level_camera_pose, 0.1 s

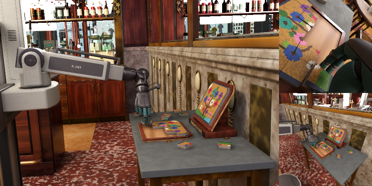R 20 369 1420, -1 100 5, 3 5 -100, 39, tips 15 17 122, 24 71 123, 7 70 123, -8 28 65, -17 31 57. Base. Camera 410, -1 16 99, 100 4 0
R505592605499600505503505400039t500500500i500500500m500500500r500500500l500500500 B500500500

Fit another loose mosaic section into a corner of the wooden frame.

R505595605498600505503505400024t502520496i499489498m499492497l501500501
